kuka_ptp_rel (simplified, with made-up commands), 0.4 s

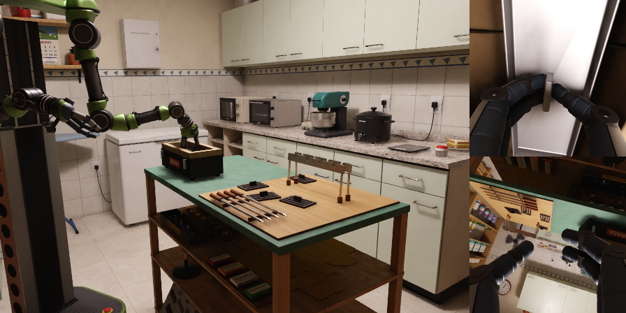R joints -11 -29 141 1 -35 -133, 439 -82 288, 53 59 -60, -84 41 -34, 34, tips 0 -26 146, 12 25 147, -12 25 147. L joints 41 0 103 -14 -67 -159, 397 525 90, -2 -2 -100, 50 87 -3, 2, tips 0 10 144, 12 -8 146, -12 -8 146. Torso joints 792. Base. Camera 1434 -937 440, -46 86 -20, 88 47 -2

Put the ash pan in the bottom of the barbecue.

L: PTP_REL {A1 0.08, A2 -0.43, A3 -3.32, A4 -0.37, A5 3.65, A6 0.90}
L: GRIP(0.0)
